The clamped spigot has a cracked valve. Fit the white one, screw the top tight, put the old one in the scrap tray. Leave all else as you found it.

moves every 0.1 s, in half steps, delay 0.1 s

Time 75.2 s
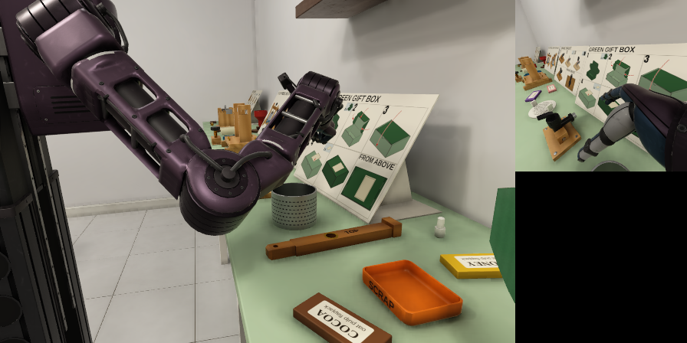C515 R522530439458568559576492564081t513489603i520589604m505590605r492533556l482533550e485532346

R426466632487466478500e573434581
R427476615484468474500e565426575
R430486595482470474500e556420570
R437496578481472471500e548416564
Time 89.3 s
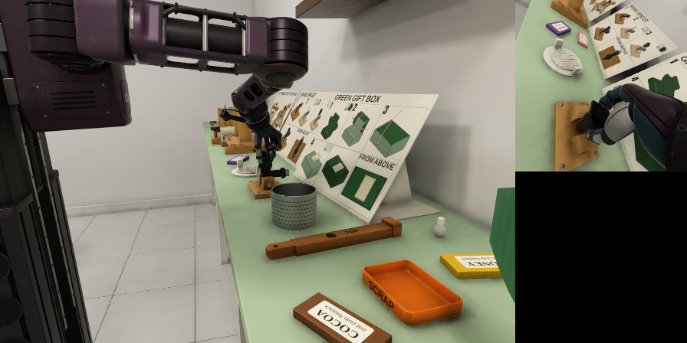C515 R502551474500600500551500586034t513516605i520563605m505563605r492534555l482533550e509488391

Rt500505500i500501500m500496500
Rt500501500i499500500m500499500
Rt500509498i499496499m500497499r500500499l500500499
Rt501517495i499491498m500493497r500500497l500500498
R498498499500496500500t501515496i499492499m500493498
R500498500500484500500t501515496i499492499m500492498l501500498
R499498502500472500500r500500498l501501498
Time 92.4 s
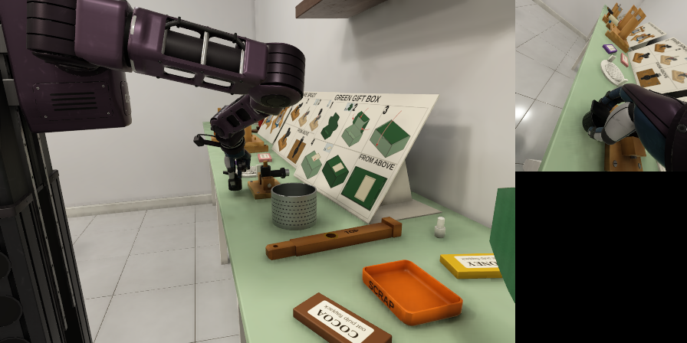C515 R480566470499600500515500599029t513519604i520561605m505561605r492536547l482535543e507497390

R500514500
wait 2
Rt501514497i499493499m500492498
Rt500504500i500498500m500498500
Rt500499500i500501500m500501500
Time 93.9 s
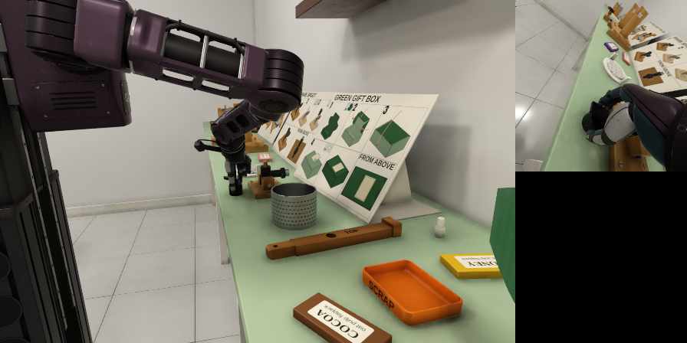C515 R480567469499600500515500599038t512514605i520565605m505565605r492534551l482533546e506499390

R516424504l500500501
R534422507r500500502
R556424511l500500501
R572432513r500500502l500500501e509422495
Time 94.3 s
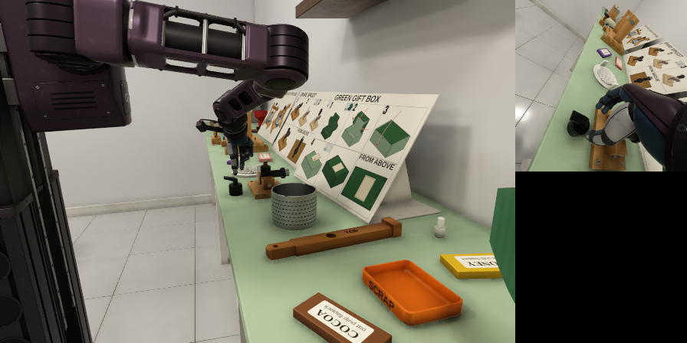C515 R483554470500600500515500599039t512514605i520565605m505565605r492534553l482533548e509489389

R576438515l500500501
R568450514l500500501
R554464511l500500501
R533490509
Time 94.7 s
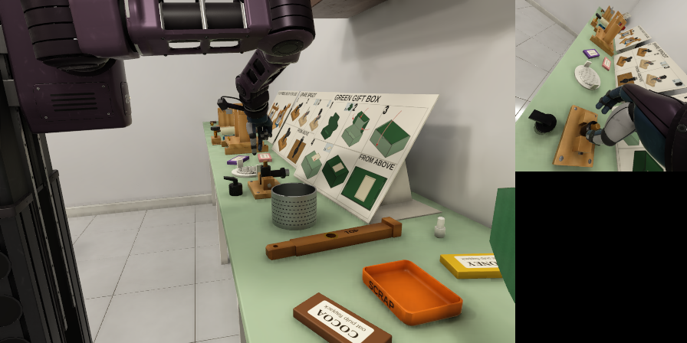C515 R497542473499600500515500599039t512514605i520565605m505565605r492534555l482533549e510476388

R516508508
hold
hold
hold
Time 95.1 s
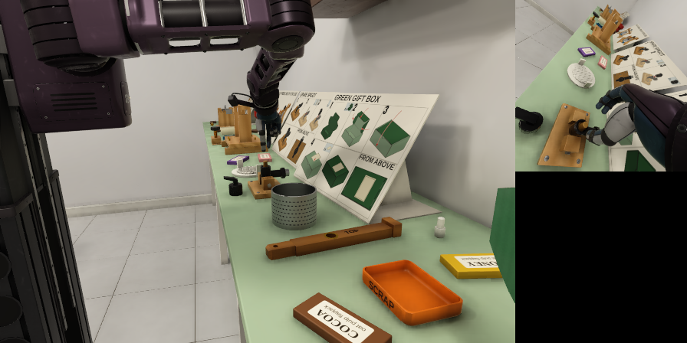C515 R502542474499600500515500599039t512514605i520565605m505565605r492534555l482533550e510475388

R497502501t500501500i499498500m501499500
R496516500t500505500i499495500m501495500
R496530500i500495500
R496542499t500505500i500495500m500495500
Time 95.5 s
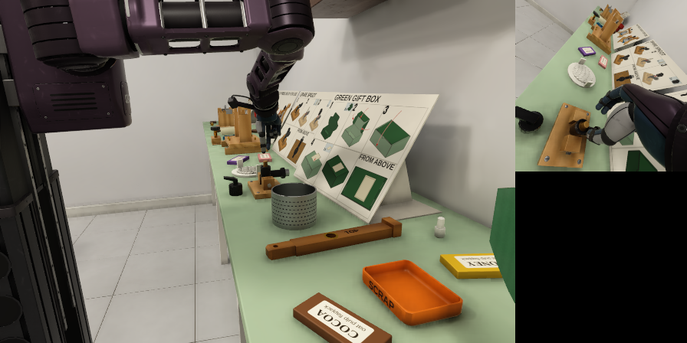C515 R502544474499600500515500599034t512516605i520562605m506562605r492534555l482533550e510476389

R498544499t500505500i500495500m500495500
R497540501t500504500
R497528501t500505499i500497499m500498499
R497514501t500502500i500499500m500499500
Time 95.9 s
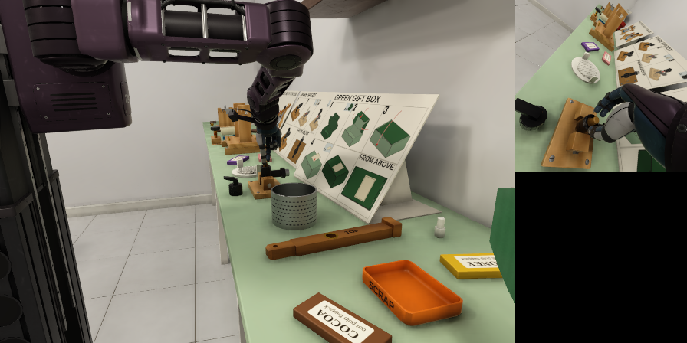C515 R502552474499600500515500599023t513521605i520556605m506557605r492534555l482533550e510482389

hold
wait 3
Rt500505500i500494500m500495500
hold
Rt500505500i500494500m500495500
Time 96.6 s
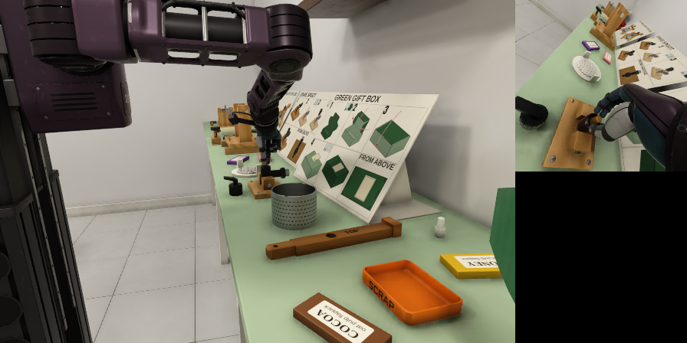C515 R502553474499600500515500599017t513524605i520553606m506554605r492534555l482533550e509484389

Rt500505500i500494500m500495500
Rt500505500i500494500m500495500
Rt500505500i500494500m500495500
Rt500502499i500498499m500498499
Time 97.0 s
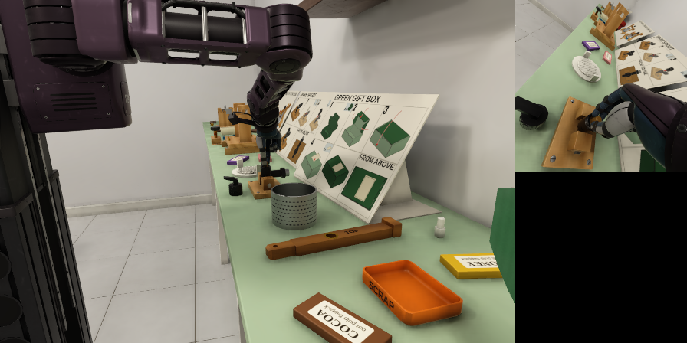C515 R502553474499600500515500599007t513529605i520547606m506549606r492534555l482533550e509484389

Rt501507497i499497498m499497498r500500499l501500499
R498488499r500500498l501500498
R498464499t501509498i499497499m499496499e502466501
R498444499t500506499m500496499r500500498l500500498
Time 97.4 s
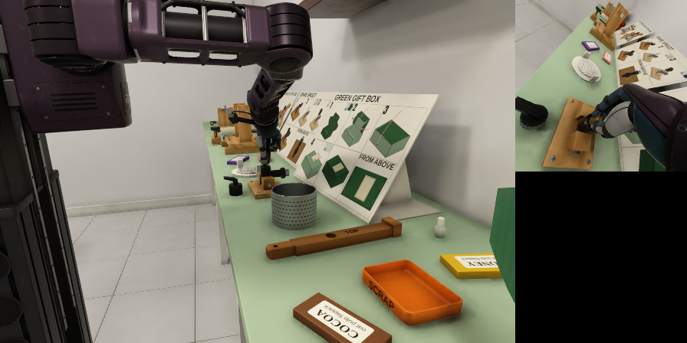C515 R502551474499600500515500599005t513530604i520546605m505549605r492534554l482533548e509483389

R496436500r500500498
R487448489
R476470469l500501499
R460496443
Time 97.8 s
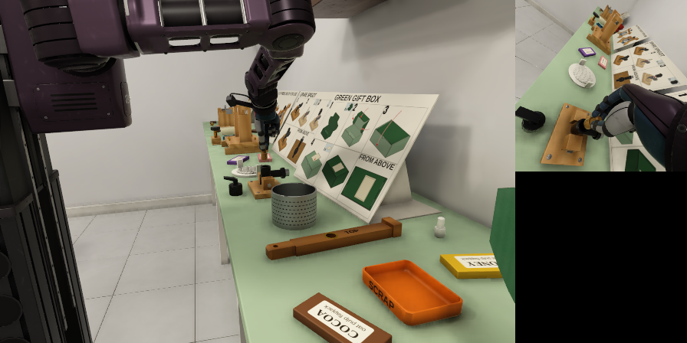C515 R501541472500600500515500599005t513530605i520546605m505548606r492534552l482533547e510475388

R445518420
R437536408t500507498r499501499
R438550411
R448564430498500499500m500495498l500500499
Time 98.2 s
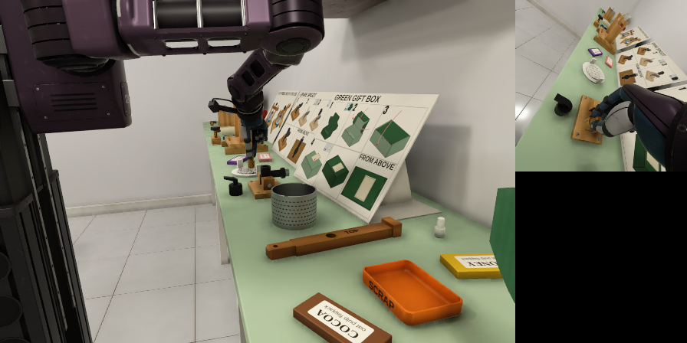C515 R491545457500600501515499599005t513530605i520546605m505548606r492535551l482534546e511478376

R466572456r500500499
R482572480m500496498e494554487
R494564493
R497550501t499506498
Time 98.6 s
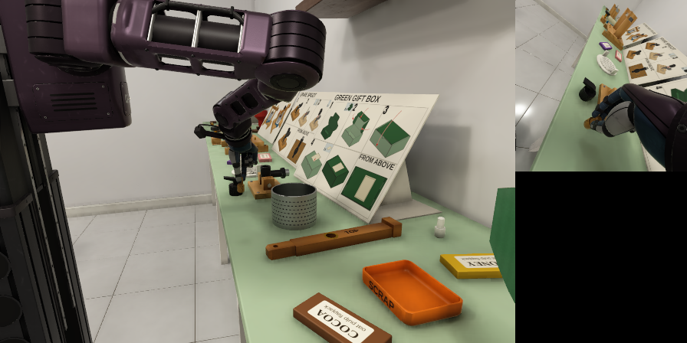C515 R485558449500600500515500599005t513530605i520546605m505548606r491535550l482534545e511490369

R497538501
R497522501
R497510501
hold
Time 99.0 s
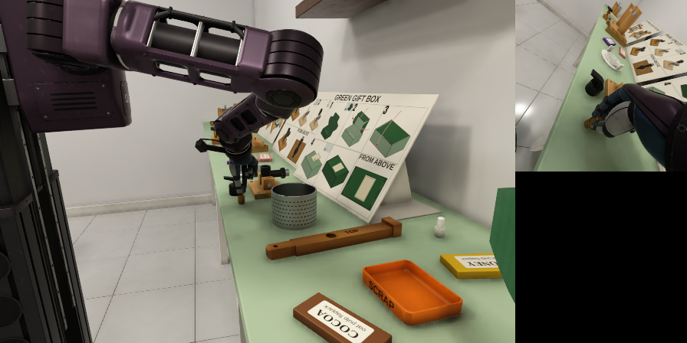C515 R485565448500600500515500599005t512530605i520545605m505548606r492535550l482534545e510496369

R499500502
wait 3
R497498501500496500500t500503499i500499500m500498499
R499498502500492500500t500501500i500499500m500499500
R499496502500492500500t500498500i500502500m500502500
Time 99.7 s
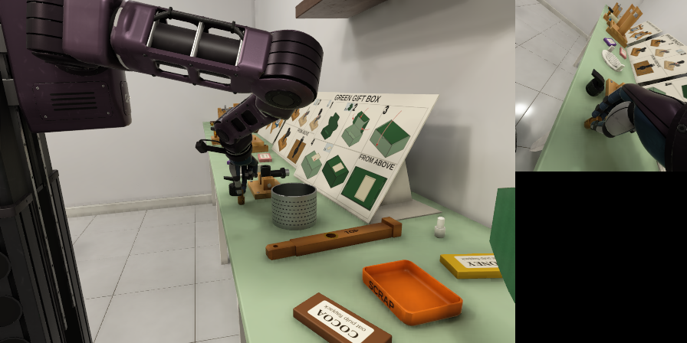C515 R485565449500600500513500599005t512529605i520546606m506549606r492535550l482534545e510496369

R499492502500494500500t500496500i500504500m500504500
R497474501500500500500t500492500i500512500m500509500r500500501l500500501
R498456499500504500500m500507500r500500502l500499502
R507442492500506500500t500497500i500507500m500504500r500500503
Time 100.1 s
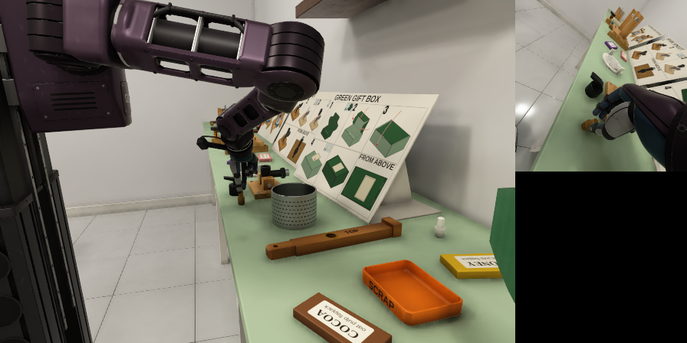C515 R485562449500600500511500599017t512524605i520552606m506555606r492535550l482534546e510494369

R522440483500508500500l501499502e505444476
R546446465500510500500l501499502
R568456447498510499500i500499500r500500502l501500501
R584464434500510500500l500500502
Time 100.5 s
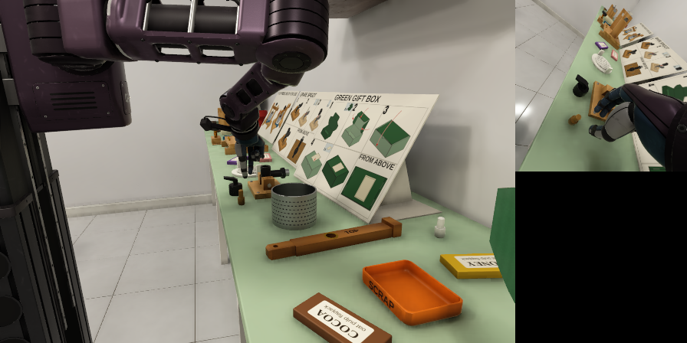C515 R491551444500600500517500599022t512522605i520557606m506557606r492535553l482532548e511484364

R587470431500510500500
R590474430500510500500
R592476431498510499500r500499501
R592478431498510499500e475466443
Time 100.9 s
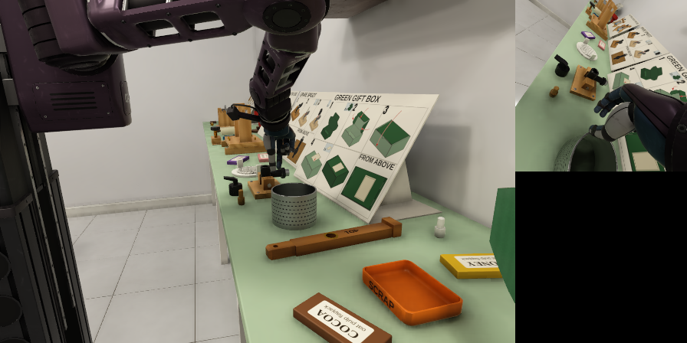C515 R509545430500600501523499597021t512522605i520556606m506557606r492535555l482532550e508474348

R594480432498512499500e474492440
R594484436500516500500e478504453
R597492439500520500500e484506466
R602498444500524500500
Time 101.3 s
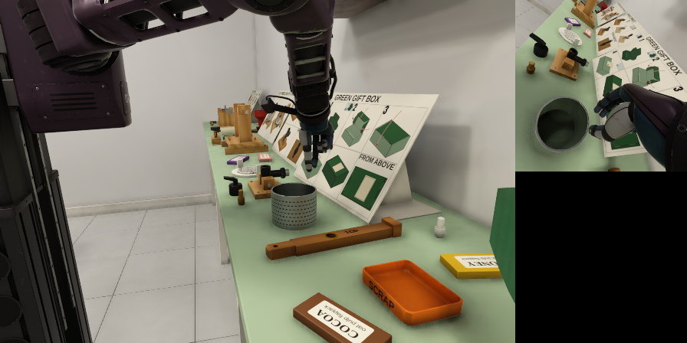C515 R528542417500600501532500595021t512522605i520556606m506557606r492534555l482533550e503471338

R604504449498530499500
R606512454498536499500
R609514459498538499500
R608518461498540499500
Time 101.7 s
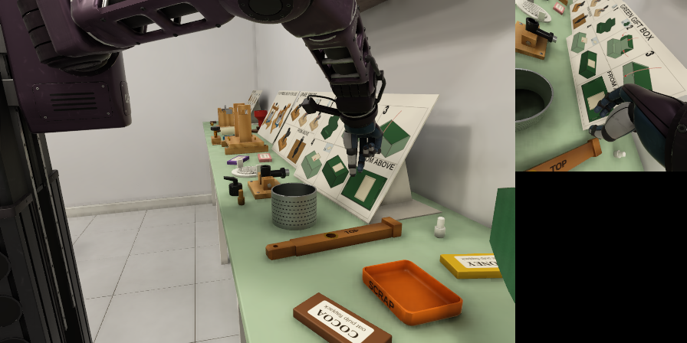C515 R549543407499600500551500586021t512522605i520556606m506557606r492534555l482533550e503473336

R610518462499540497500
R607518463499540497500e519520544
R605518462499540497500
R592516468499536497500
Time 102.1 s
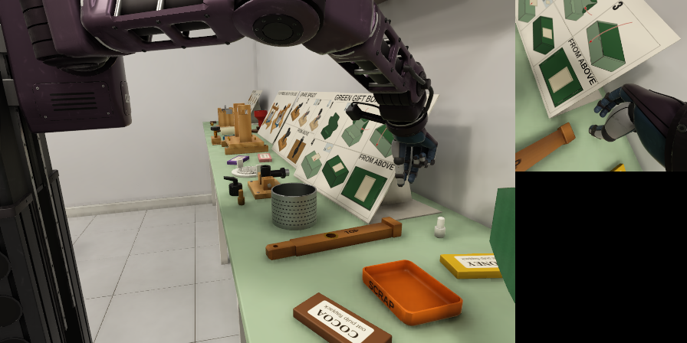C515 R570547399499600500572501570021t512522605i520556606m506557606r492534555l482533550e506478342

R572514475499528497500
R546516486499516497500
R523518496
R507512503501502498500
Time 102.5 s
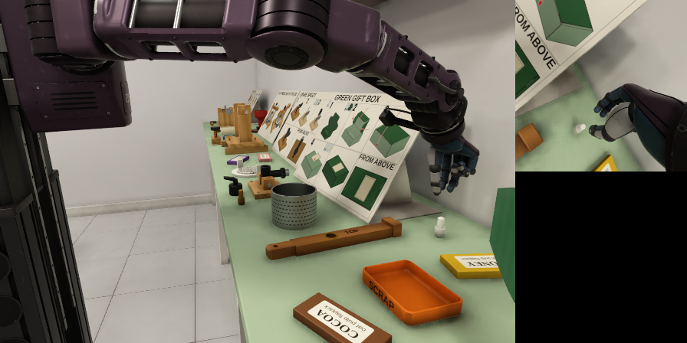C515 R583550394499600500582501557021t512522605i520556606m506557606r492534555l482533550e509483351

hold
hold
hold
R497518501
R496538499
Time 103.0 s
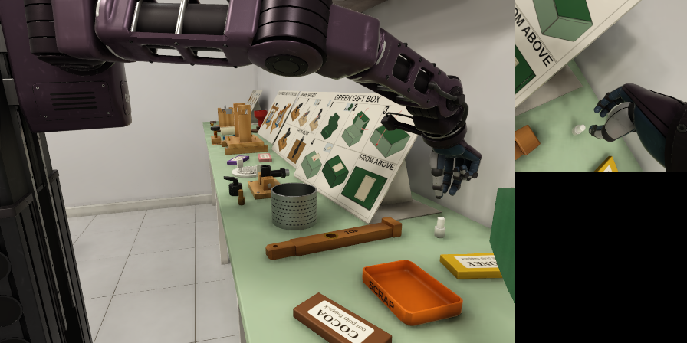C515 R584551394500600501582500557021t512522605i520556606m506557606r492534555l482533550e509485353

R496554499
R497556501
R497548503
R497536501
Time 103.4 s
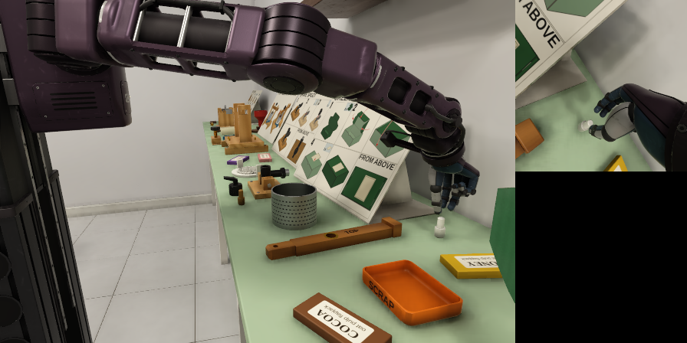C515 R584560394500600500582500557021t512522605i520556606m506557606r492534555l482533550e509492356

R496518500
hold
R497498501
hold
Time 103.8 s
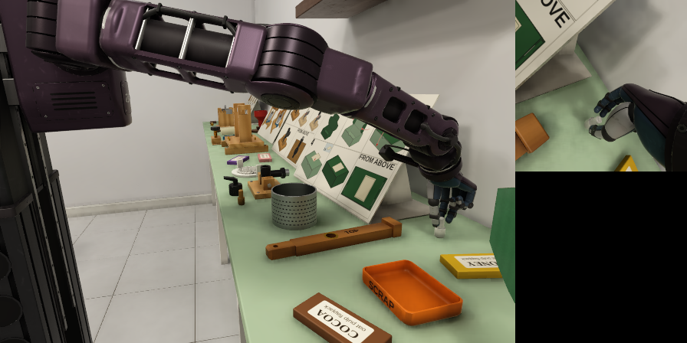C515 R584565394500600501582500557021t512522605i520556606m506557606r492534555l482533550e508496357

hold
hold
Rt500506500i500494500m500494500
hold
Rt500506500i500493500m500494500
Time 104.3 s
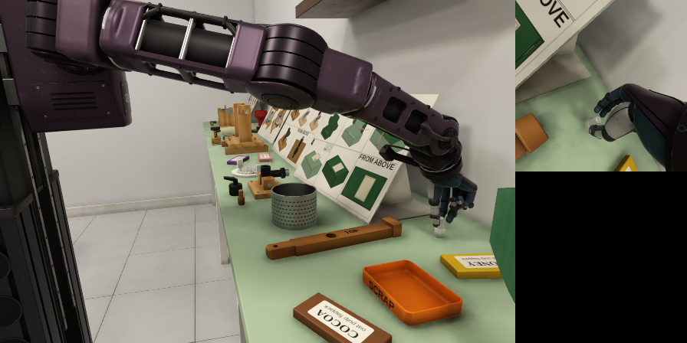C515 R584565394500600500582500557020t512523605i520555606m506556606r492534555l482533550e508496358

Rt500506499i500493499m500493499
Rt500506499i500494499m500494499
Rt500502500i500494500m500494500
Rt501504499i499499500m500498499
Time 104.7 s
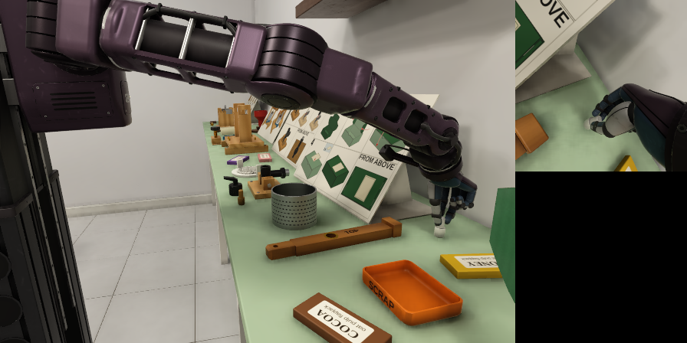C515 R584565394500600500582500557006t512529605i520547605m506549606r492534555l482533550e508496358

Rt501508498i499498499m499497498r500500498l500501498
R497486501t501509497l501500498
R497462501r500500497
R492434503t500506498l501500498e503444471
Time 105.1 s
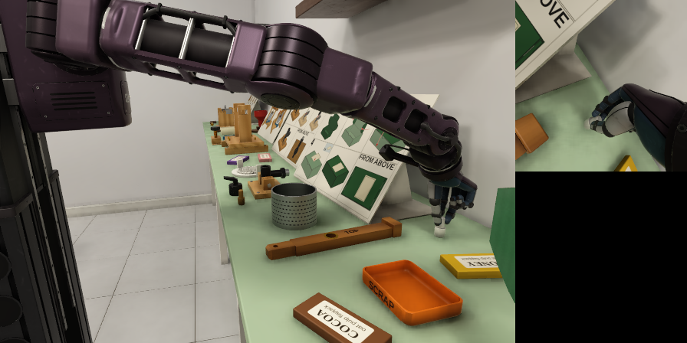C515 R584565394500600500582500557005t513530605i520547606m505548606r492534554l482533549e508495357

R483418506500498500500e501426464
R462416515500494500500r500500498l500500498e498422456
R433426527500488500500
R408442541499484502500
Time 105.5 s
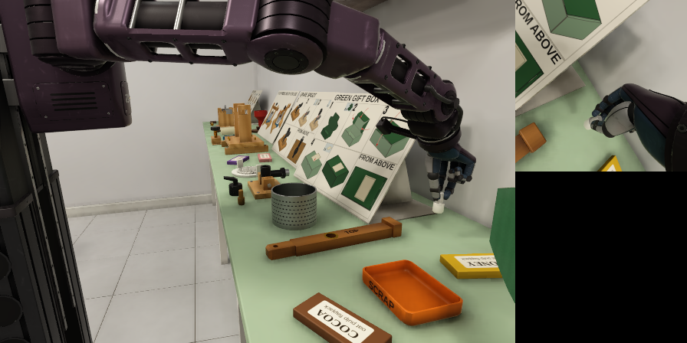C515 R581551395500600500582500558005t513530604i520547606m505548606r492534552l482533547e509483350

R397458554499480502500e482450458
R397470569499478502500r500501499l500501499e488470476
R402482579500476500500e497480497
R410490587500474500500
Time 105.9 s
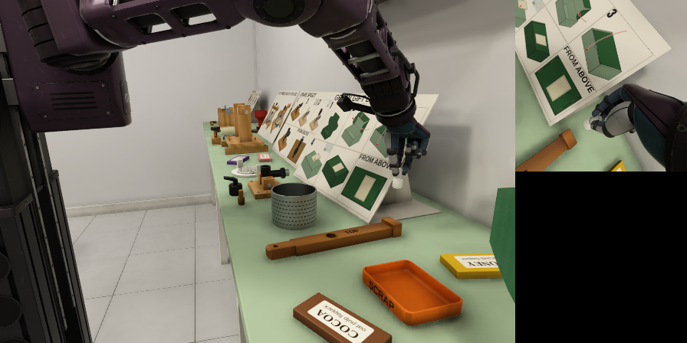C515 R563542404500600500574500567005t513530604i520547606m505548606r492534551l482533546e506472343

R412496592499474502500
R415496595501474503500
R414498597502472501500
R417500596500472500500e514496551
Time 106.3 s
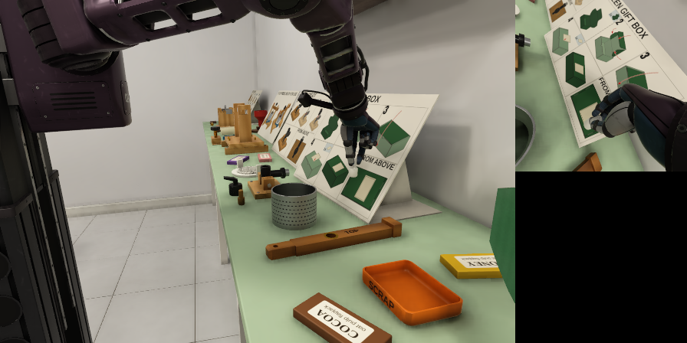C515 R546541421500600500562500579005t513530604i520547606m505548606r492534550l482534545e507470347

R418500594500474500500t499505498i499497498r500501499e514492562
R415500595500474500500
R415498595500474500500
R418498594500474500500
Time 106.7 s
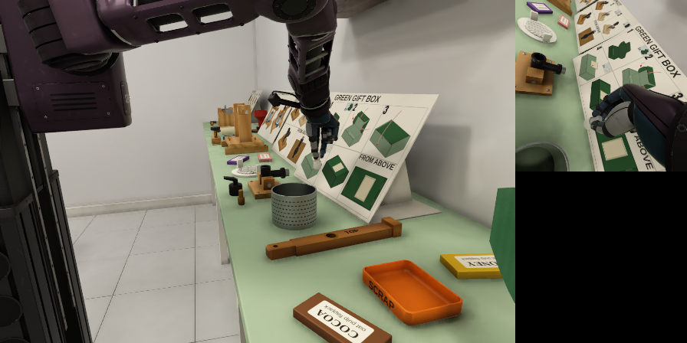C515 R530541440500600500546500589005t512530604i520546605m505548606r492535549l482534545e510469359

R418498594502472501500
R418498594502472501500e501502584
R418500594500474500500e496502591
R423500586500476500500e492500585
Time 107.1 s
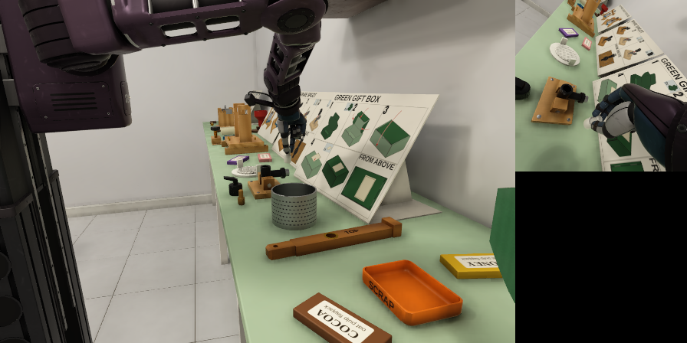C515 R515541458500600500529500596005t512530604i520546605m505548606r492535549l482534545e511470374

R435500573500480500500
R456502551502486501500
R481512531
R497514512
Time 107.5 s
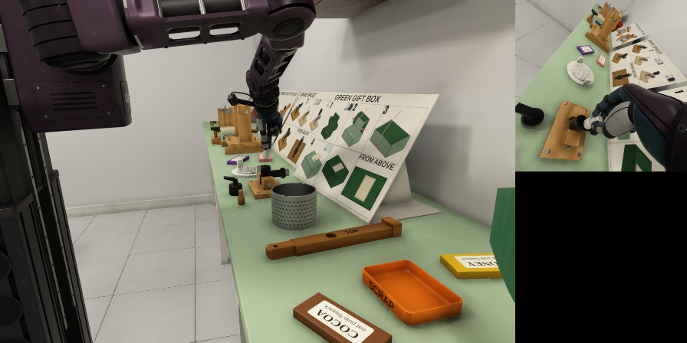C515 R502541472500600500516500599005t512530604i520546605m505548606r492535549l482534545e509471388

R503508503
R500502500
hold
hold
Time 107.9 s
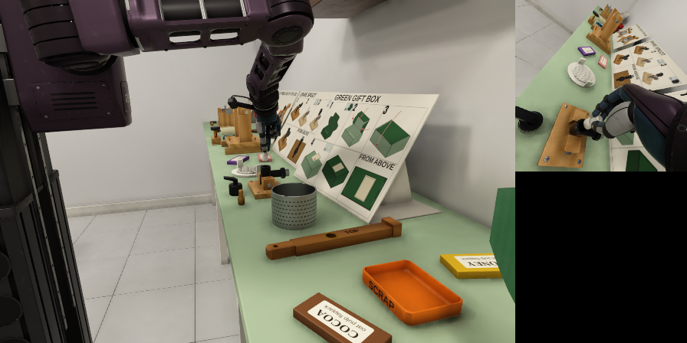C515 R502543474500600500515500599005t512530604i520546605m505548606r492535549l482534545e509472390

R499508502
R500518500
R500524500
R498524499
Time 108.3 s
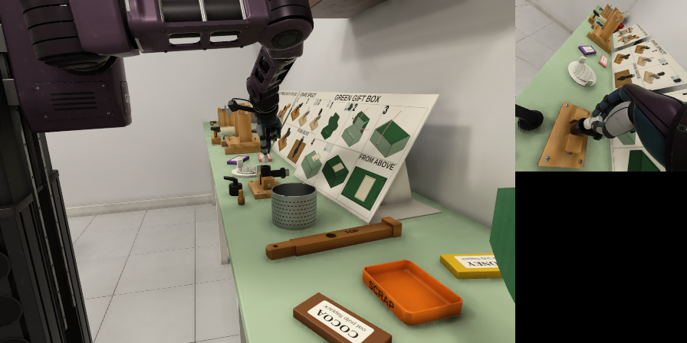C515 R502545474500600500515500599005t512530604i520546605m505548606r492535549l482534545e509474390

R497524501
R497524501
R497526501
R498524499
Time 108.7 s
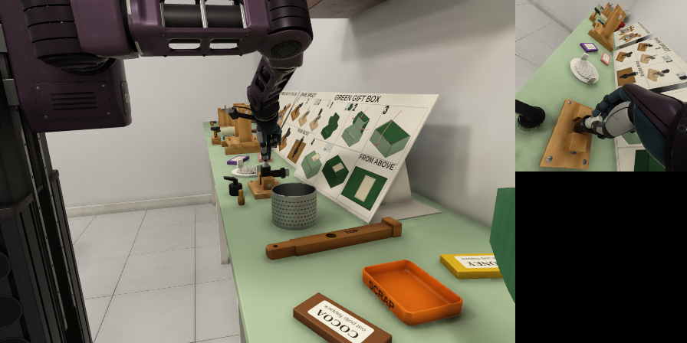C515 R502550474500600500515500599005t512530604i520546605m505548606r492535549l482534545e509478391

R498516499
hold
hold
hold
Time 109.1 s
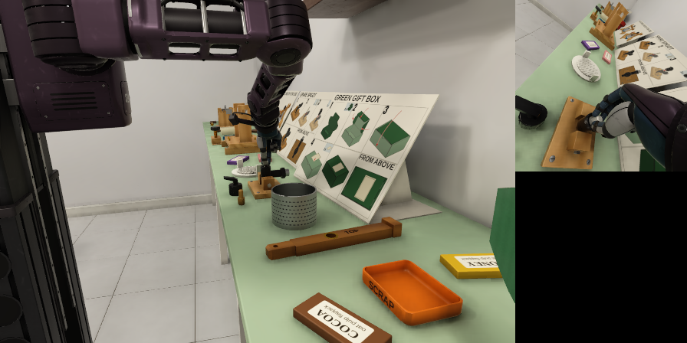C515 R502553474500600500515500599005t512530604i520546605m505548605r492535549l482534545e509480391

R497498501498496499500t499503499i500499500m500498499
R499498502498492499500t500501500i500499500m500499500
R499496502500492500500t500498500i500502500m500502500
R497492501t500496500i500504500m500504500
